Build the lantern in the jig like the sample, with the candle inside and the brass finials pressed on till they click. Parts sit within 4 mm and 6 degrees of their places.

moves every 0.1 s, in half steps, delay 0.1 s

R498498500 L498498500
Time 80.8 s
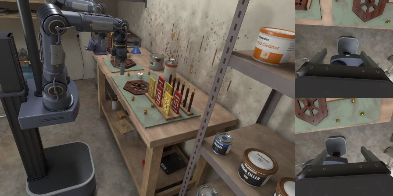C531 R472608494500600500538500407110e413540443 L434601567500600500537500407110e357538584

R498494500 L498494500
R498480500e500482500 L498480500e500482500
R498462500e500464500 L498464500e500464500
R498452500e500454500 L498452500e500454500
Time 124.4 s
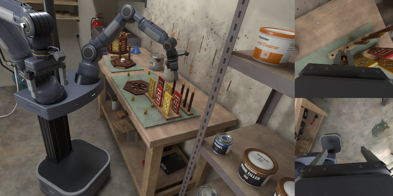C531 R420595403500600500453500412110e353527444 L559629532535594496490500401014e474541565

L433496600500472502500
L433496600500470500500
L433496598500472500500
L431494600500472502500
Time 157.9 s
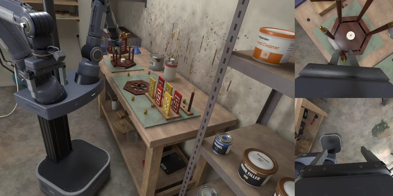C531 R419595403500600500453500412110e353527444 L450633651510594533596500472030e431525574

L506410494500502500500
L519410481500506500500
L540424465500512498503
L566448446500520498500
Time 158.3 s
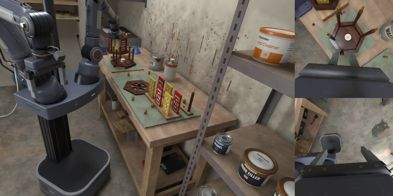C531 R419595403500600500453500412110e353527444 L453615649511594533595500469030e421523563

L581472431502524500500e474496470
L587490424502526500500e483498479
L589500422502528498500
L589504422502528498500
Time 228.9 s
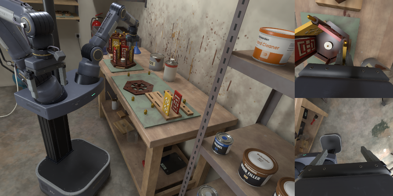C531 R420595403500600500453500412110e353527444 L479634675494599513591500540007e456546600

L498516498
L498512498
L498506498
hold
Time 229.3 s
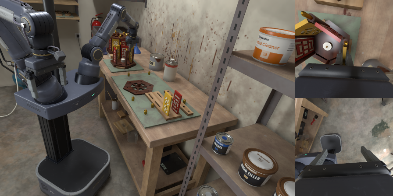C531 R420595403500600500453500412110e353527444 L479637675495599513591500540007e457547601

hold
hold
L498498500500500500519
hold
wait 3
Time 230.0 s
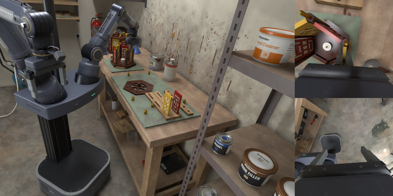C531 R420595403500600500453500412110e353527444 L479637675494599513591500540017e457547601

hold
L498490498
L500478498
L500454494
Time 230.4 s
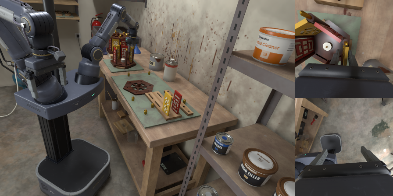C531 R420595403500600500453500412110e353527444 L479636675494599513591500540026e456546600

L503426484
L508410466
L516408443
L521426419500500500504
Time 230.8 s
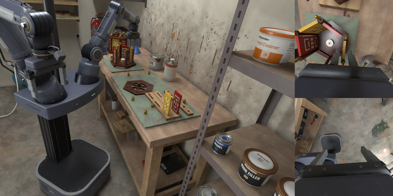C531 R420595403500600500453500412110e353527444 L481621670495599513591500540026e452539593

L529446402
L531468392
L533486388
L532496386498500502500
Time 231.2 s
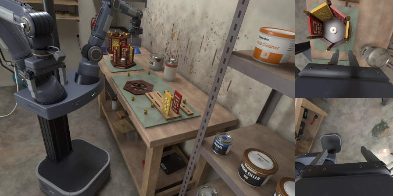C531 R420595403500600500453500412110e353527444 L487611650495599514591499540030e443530582

L534502386
L533506388
L534508386
L534508386
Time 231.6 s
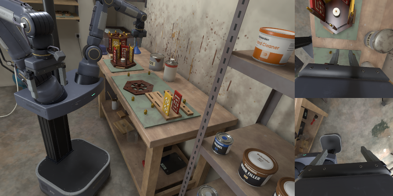C531 R420595403500600500453500412110e353527444 L495612626494599513592500540030e436527578

L533506388
L531506390
L531506388
L534506386
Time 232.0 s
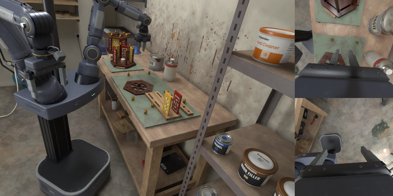C531 R420595403500600500453500412110e353527444 L502614603494599513592500540030e435527578

L533506388
L533508388
L534508386
L533506388
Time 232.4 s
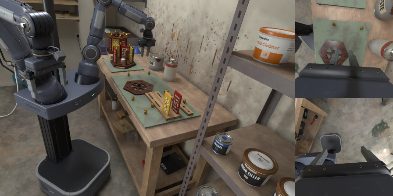C531 R420595403500600500453500412110e353527444 L510615578494599513592500540030e442529578

L533506390
L533506388e561520488
L533506390e565522484
L531508388
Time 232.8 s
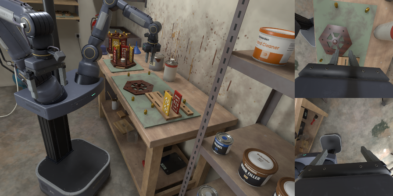C531 R420595403500600500453500412110e353527444 L518617555494599513591500540030e455532575

L534506386
L531506390
L531506390
L531506390
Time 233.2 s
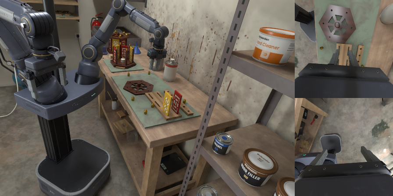C531 R420595403500600500453500412110e353527444 L525618531494599513591500541030e469538566

L533506388
L533506388
L533506388
L533506390
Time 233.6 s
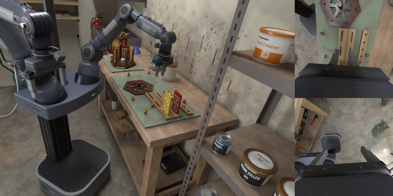C531 R420595403500600500453500412110e353527444 L533620507494599513591500541030e481546549

L533508392e542562411
L531512396
L528516406
L519520431
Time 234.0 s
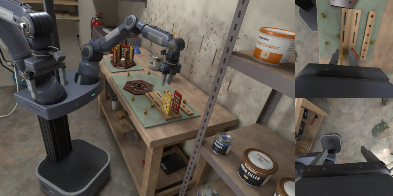C531 R420595403500600500453500412110e353527444 L540622485494599513591501541030e488560530

L510522463
L505516490
L502508500
L500504502
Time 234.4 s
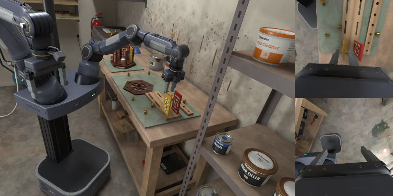C531 R419595403500600500453500412110e353527444 L542626477494599513591500541030e490565524

hold
hold
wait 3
L498500504
hold
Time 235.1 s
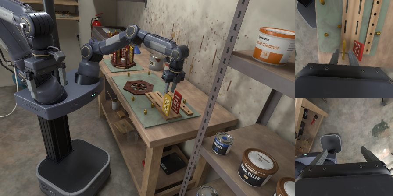C531 R420595403500600500453500412110e353527444 L542627477494599513591500541030e490565525

hold
L498498504
hold
hold
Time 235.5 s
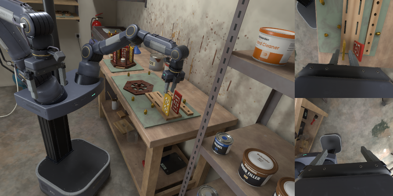C531 R420595403500600500453500412110e353527444 L542627477494599513591500541030e490564525

L500510502
L500524500
L498542502
L498552502
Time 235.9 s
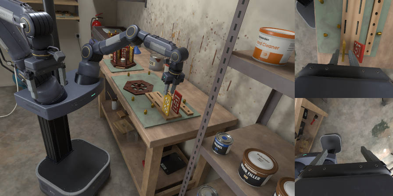C531 R420595403500600500453500412110e353527444 L542632477494599513591500541030e490566525

L498546502
L498532502
L498514502
hold
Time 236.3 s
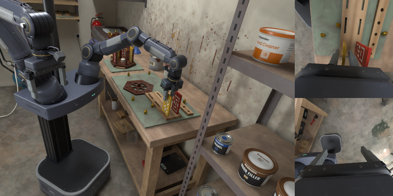C531 R420595403500600500453500412110e353527444 L542639477494599513591500540030e492567525

hold
L500498502500500500470
hold
hold
hold
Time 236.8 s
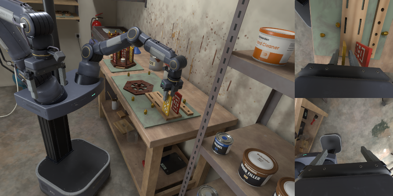C531 R420595403500600500453500412110e353527444 L543639477494599513591500541023e492568525

hold
hold
L498496502
L498486502
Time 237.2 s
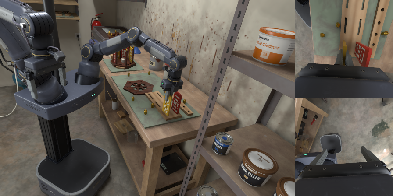C531 R420595403500600500453500412110e353527444 L542639477494599513591500541007e492568525

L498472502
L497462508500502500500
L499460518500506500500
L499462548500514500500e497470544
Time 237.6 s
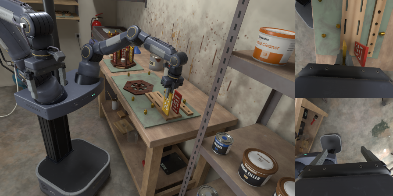C531 R420595403500600500453500412110e353527444 L542633479494599513592500539007e490565526

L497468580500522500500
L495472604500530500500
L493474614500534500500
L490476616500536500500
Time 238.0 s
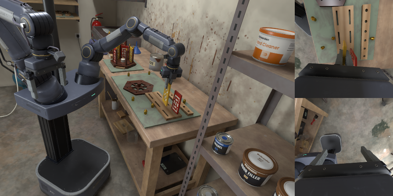C531 R420595403500600500453500412110e353527444 L542627499497599514598500519007e487554544

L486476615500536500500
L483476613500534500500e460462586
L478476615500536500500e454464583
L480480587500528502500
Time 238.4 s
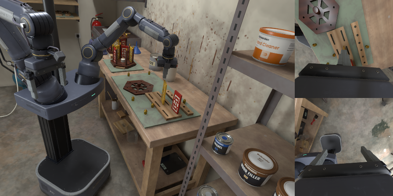C531 R420595403500600500453500412110e353527444 L538622523502599514600499493000e478544562

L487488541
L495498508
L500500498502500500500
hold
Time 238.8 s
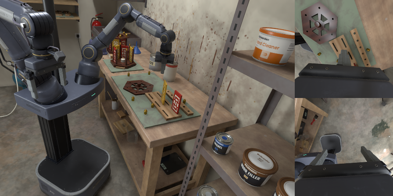C531 R420595403500600500453500412110e353527444 L537621528502599514599500487000e475543565

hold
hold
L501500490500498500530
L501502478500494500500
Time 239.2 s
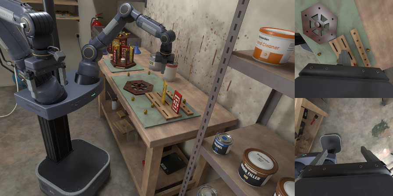C531 R420595403500600500453500412110e353527444 L537621527502599514599500487000e476543565

L505504456500486500500
L510504439500480500500
L511506425500478500500
L511506429498480498500
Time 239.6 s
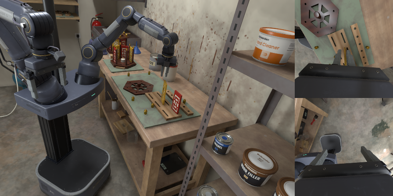C531 R420595403500600500453500412110e353527444 L539622515499599514600501500030e481547556

L505504448498486498500
L502500470500492500500
L501500486500496500500
L500500496
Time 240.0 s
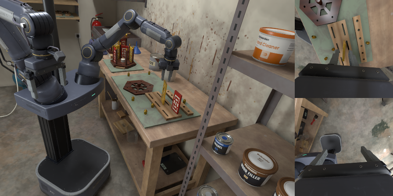C531 R420595403500600500453500412110e353527444 L541623507499599514600500507030e484549550

hold
hold
L500510498500498500500
L500522496
L500542496500498500500
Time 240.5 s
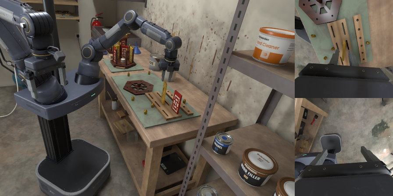C531 R420595403500600500453500412110e353527444 L541625506499599514600500508030e485550550

L498552500
L498548502
L498532502e512514503
L498516500
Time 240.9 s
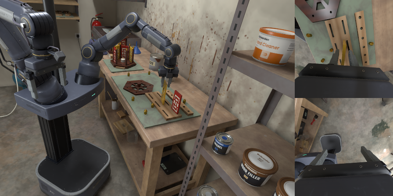C531 R420595403500600500453500412110e353527444 L541635506499599514600500509030e487553549

hold
hold
L498496502500500500470
hold
hold
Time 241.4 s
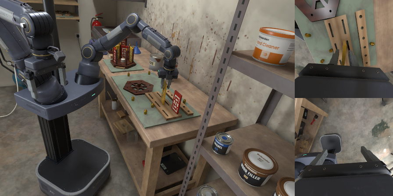C531 R420595403500600500453500412110e353527444 L541635506499599514600500509030e487554549

hold
hold
hold
hold
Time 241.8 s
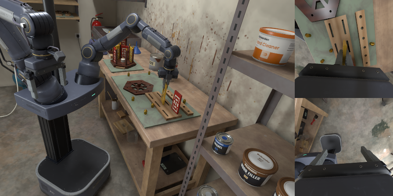C531 R420595403500600500453500412110e353527444 L541635506498599514600500509007e487554549

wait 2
L498486500
L498474502
L499462508
L499460518500504500500
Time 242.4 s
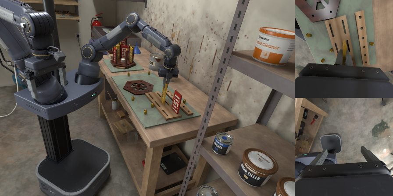C531 R420595403500600500453500412110e353527444 L541632506499599514600500509007e486552550

L497462546500514500500
L495466578500522500500
L493472602498530500500
L491474612500532500500
